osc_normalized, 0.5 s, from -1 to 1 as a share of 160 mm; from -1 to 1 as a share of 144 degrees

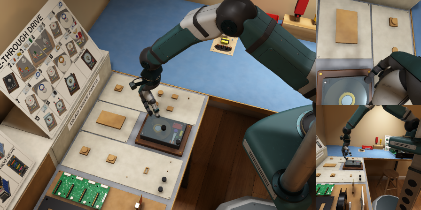R 430 376 86, -59 -11 -80, 79 15 -60, 49, tips 15 3 124, 14 91 125, 6 44 74. Base. Camera -340 606 1145, 59 -19 -79, -31 -95 0

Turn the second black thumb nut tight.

[0.057, 0.122, 0.002, 0.000, 0.001, -0.421, 0.29, 0.000, 0.000, 0.000, 0.004, -0.008, 0.005, 0.000, 0.000, 0.000, 0.000, 0.000, 0.000]
